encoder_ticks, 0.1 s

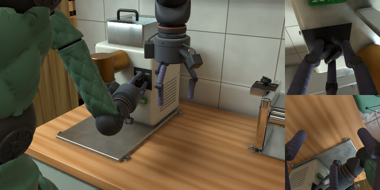R joints -2 9 15 107 -26 52 -72, 460 -219 261, 1 0 -100, -100 -1 -1, 85. L joints -20 52 43 76 28 -97 2, 659 3 199, 96 22 17, -13 89 -43, 33. Torso joints 341. Camera -137 -524 538, 78 50 -38, 54 -84 -1
2031,2151,2219,3270,1753,2636,1227,85,1817,2642,2542,2914,2370,950,2068,33,341

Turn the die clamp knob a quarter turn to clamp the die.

2031,2151,2219,3270,1753,2636,1227,85,1823,2644,2540,2917,2353,948,2010,21,341
